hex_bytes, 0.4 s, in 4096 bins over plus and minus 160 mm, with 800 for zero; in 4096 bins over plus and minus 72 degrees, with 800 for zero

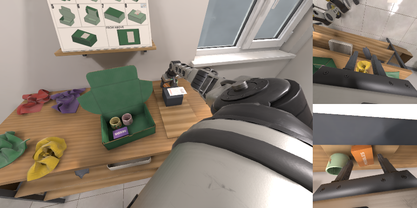R 77 494 712, -19 91 37, -89 1 -46, 74. L -427 362 -71, 5 97 22, -98 9 -16, 40. Base. Head -49 45. Camera 533, 0 71 71, 100 0 0

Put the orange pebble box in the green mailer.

8057FF8118037FF80793C800800800800800800A22800800800800800
